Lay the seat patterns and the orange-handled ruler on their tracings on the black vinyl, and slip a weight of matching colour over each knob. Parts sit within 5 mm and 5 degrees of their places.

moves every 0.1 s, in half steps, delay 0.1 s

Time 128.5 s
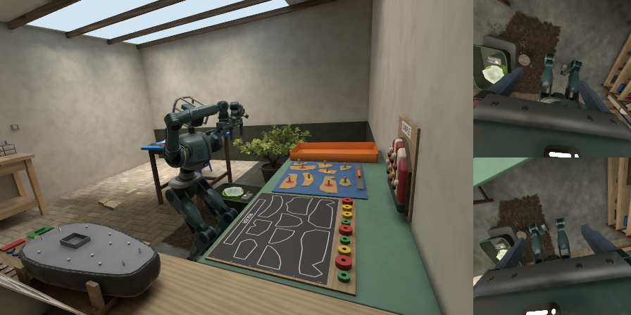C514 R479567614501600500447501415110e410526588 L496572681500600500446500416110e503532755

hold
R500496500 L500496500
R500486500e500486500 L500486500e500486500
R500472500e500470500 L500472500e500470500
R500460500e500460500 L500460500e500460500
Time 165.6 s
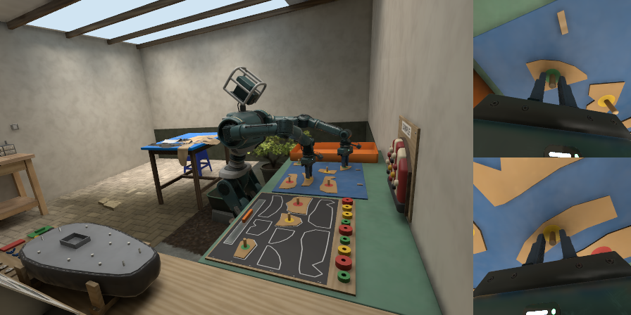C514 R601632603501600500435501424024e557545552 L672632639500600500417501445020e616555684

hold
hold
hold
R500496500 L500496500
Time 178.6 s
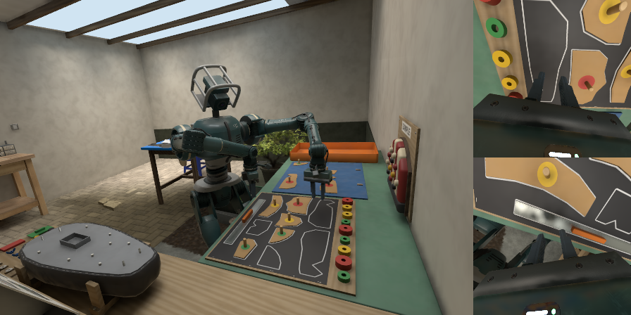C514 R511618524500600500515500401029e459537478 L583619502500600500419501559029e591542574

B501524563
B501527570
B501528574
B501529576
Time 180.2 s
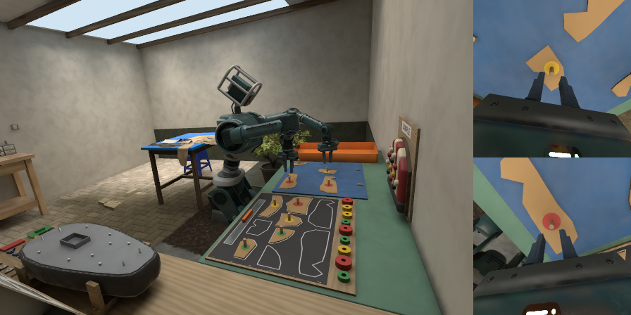C514 R569618596500600500576500435029e558537527 L637619625500600500400500493029e597542685

hold
hold
hold
hold
R504510505 L501510504
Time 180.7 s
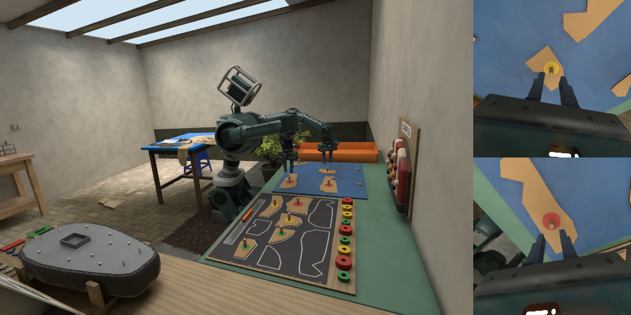C514 R569618596500600500575500434029e558537526 L637619625500600500400500493029e597542685

R507520508499500498500 L500520508
R507532508 L500532508
R504540505 L499540504
R501544502 L501542502
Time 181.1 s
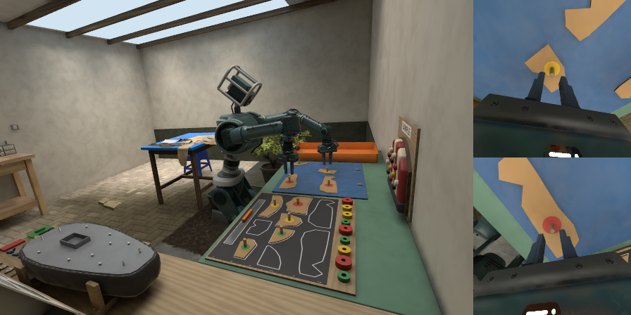C514 R570622597501600500576499434029e559539528 L637623626500600500400500493029e597544686

R501540502 L501540502
R500530500 L500530500
R500518500 L500518500
R500508500 L500508500
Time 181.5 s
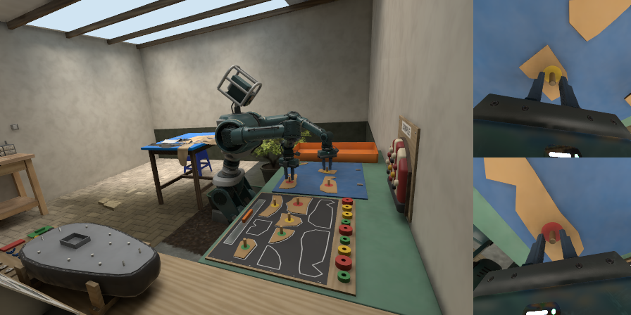C514 R570631597501600500575499434029e560545530 L637632626500600500400500493029e598549684

hold
hold
hold
R500500500500500500471 L500500500500500500471
hold
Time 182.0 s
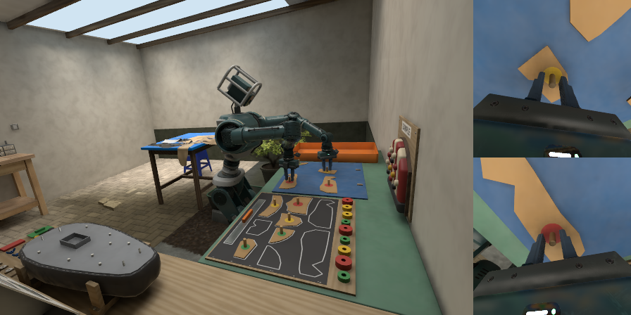C514 R570632597501600500575499434029e560545530 L637633626500600500400500493029e598549684

hold
hold
hold
hold
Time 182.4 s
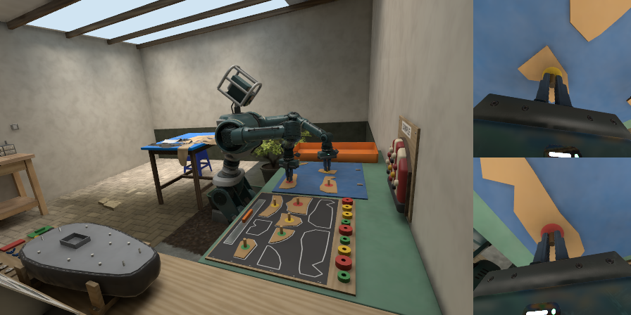C514 R570632597501600500575499434011e560546530 L637633626500600500400500493011e598549684

R500486500 L500484500
R500458500 L500458500e497470505
R502436493500504500500 L498438499500498500500
R504428484500510500500 L493432496500492500500
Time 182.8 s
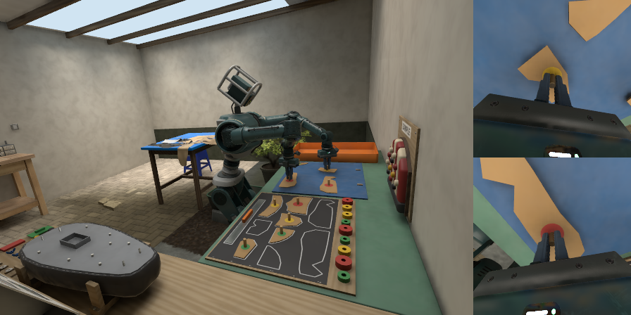C514 R570628598501600500576500434011e560543529 L637628627501600500400501493011e597546685

R508434466500528500500e476456461 L483442493500478500500
R516444436500552500500e462458445 L467464489501458502500
R523452411500570500500 L454482485501440502500
R528458399499582502500 L445490479500432500500
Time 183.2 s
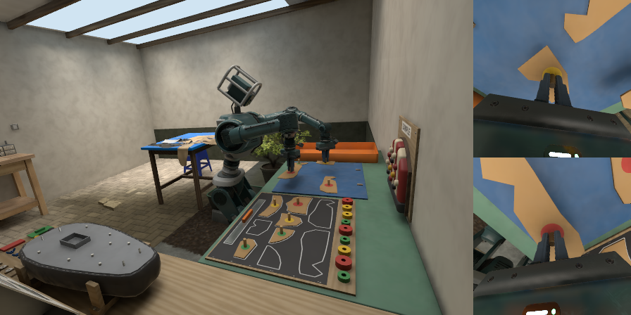C514 R572613589501600500559500419011e554534521 L633617625500600500403500476011e596539687

R532458398499586502500 L442492474500428500500
R532460400498586501500e441478443 L439494471500426500500e500478487
R533462404498588501500e446478454 L437496465500426500500e500478479
R534462412498588501500e454484466 L436498461500426500500e504482472
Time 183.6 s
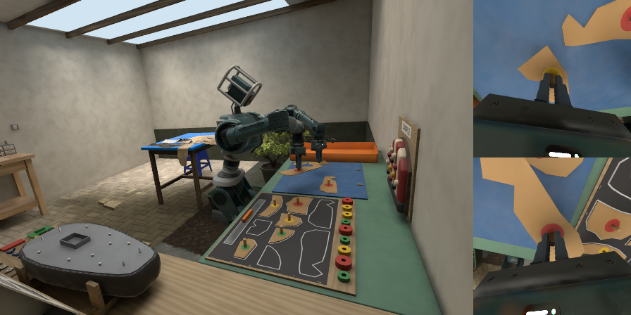C514 R579604567500600500498500400011e541529505 L620615620501600500429501429011e596535687

R538464419499586498500e463486476 L436500455501426502500e504486465
R540464425498586499500 L434500447500426500500e505486455
R540466433498586501500 L429502440500428500500e504486444
R544468438500588500500 L428502434498426501500e502488432
